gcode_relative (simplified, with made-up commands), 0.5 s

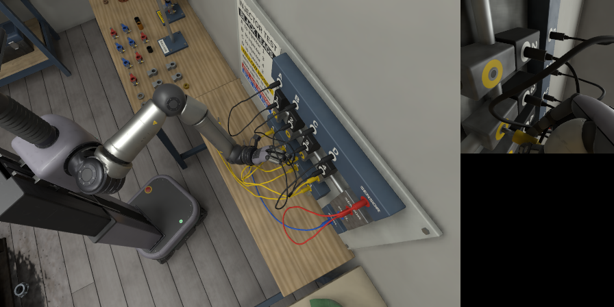R 469 -515 1063, 35 -93 -8, -2 -10 100, 2, tips 11 29 104, 13 49 106, 5 38 53, -8 36 47. Base. Camera 174 -617 1819, 24 31 -92, 66 -75 -8

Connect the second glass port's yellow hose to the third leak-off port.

G91 G1 X3.7 Y-1.6 Z0.7 A16.4 B-6.7 C-0.8 S0.0
M100 (thumb) 0.3 1.1 -1.0
M100 (index) 0.4 -1.6 -1.5
